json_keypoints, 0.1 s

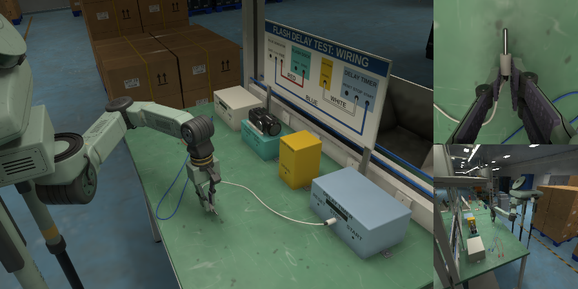R 576 -27 40, 2 -5 -100, -99 -13 -1, 13. Base. Camera 347 -756 720, 30 79 -53, 92 -39 -7
{"arm": {"points": [574.6, -20.6, 160.3, 592.6, -24.8, 40.6, 560.3, -28.9, 40.3]}, "base": [0.0, 0.0, 0.000]}

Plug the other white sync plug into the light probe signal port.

{"arm": {"points": [579.7, -10.8, 180.3, 594.9, -24.0, 61.5, 575.3, -28.2, 61.2]}}
